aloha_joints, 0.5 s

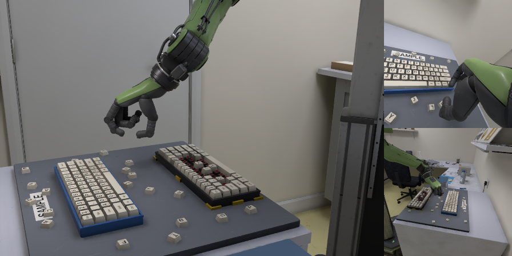R joints -32 51 99 -63 105, 291 -528 98, 9 -6 -99, 27 -96 8, 13, tips 17 27 107, 17 67 108, 6 43 74, -10 40 67. Torso joints 930. Base. Camera 1010 -69 364, -88 -39 -28, -40 91 1
[-0.550, 0.883, 1.725, -1.091, 1.834, 0.14, 0.017, 0.027, 0.107, 0.017, 0.067, 0.108, 0.006, 0.043, 0.074, -0.010, 0.040, 0.067, 0.930, 0.000, 0.000, 0.000]

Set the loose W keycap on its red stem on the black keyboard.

[-0.420, 0.764, 1.566, -1.240, 1.848, 0.14, 0.017, 0.027, 0.107, 0.017, 0.067, 0.108, 0.007, 0.044, 0.074, -0.010, 0.040, 0.067, 0.930, 0.000, 0.000, 0.000]
